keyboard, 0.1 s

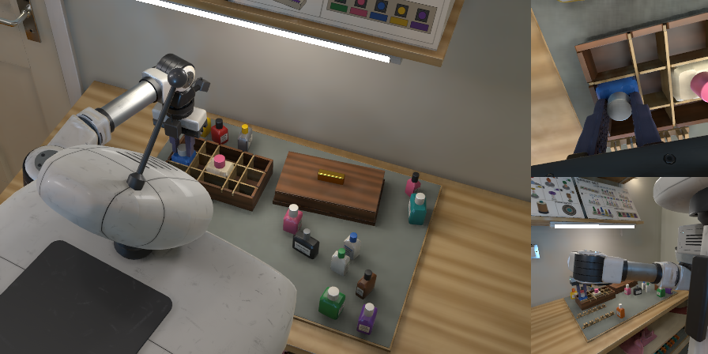R -175 1221 1170, 0 100 0, 93 0 -37, 24. Base. Camera 1303, 1 75 66, 100 -1 0

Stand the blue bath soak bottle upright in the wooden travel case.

> z15
